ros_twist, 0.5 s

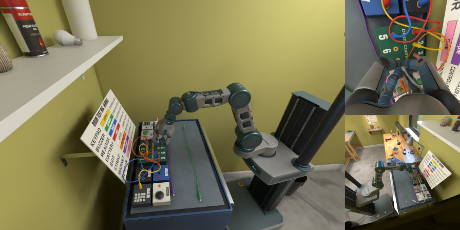R 702 -102 1051, 36 -11 -93, 42 -87 27, 4, tips 0 -11 156, 13 0 156, 0 12 157, -10 0 156. Base. Camera 771 561 1676, -19 -81 -55, -97 23 -1

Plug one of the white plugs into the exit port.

twist: {linear: {x: 0.000, y: 0.000, z: 0.020}, angular: {x: 0.00, y: 0.00, z: 0.00}}
gripper: {position: 0.000}
thumb: {thumb_x: 0.000, thumb_y: 0.000, thumb_z: 0.000}
index: {index_x: 0.000, index_y: 0.000, index_z: 0.000}
middle: {middle_x: 0.000, middle_y: 0.000, middle_z: 0.000}
ring: {ring_x: 0.000, ring_y: 0.000, ring_z: 0.000}
cmd_vel: {linear: {x: 0.000, y: 0.000}, angular: {z: 0.000}}
